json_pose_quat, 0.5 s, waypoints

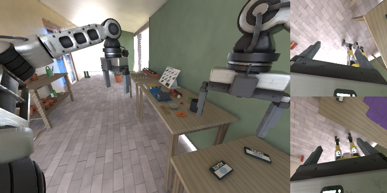R 404 23 1212, 0 0 -100, 0 -100 0, 110. L 389 409 1223, 0 0 -100, 0 -100 0, 110. Base. Head 36 24. Camera 115 55 1367, 74 55 -40, 59 -80 0
{"right": {"position": [0.404, 0.023, 1.212], "rotation": [0.000, -1.000, 0.001, 0.000], "gripper": 0.110}, "left": {"position": [0.389, 0.409, 1.223], "rotation": [0.000, 1.000, 0.000, -0.001], "gripper": 0.110}, "base": [0.000, 0.000, 0.000], "head": [0.637, 0.410]}

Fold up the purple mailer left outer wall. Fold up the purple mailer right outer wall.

{"right": {"position": [0.403, 0.022, 1.212]}, "left": {"rotation": [0.000, 1.000, 0.000, 0.000]}, "base": [0.055, -0.009, -0.309]}
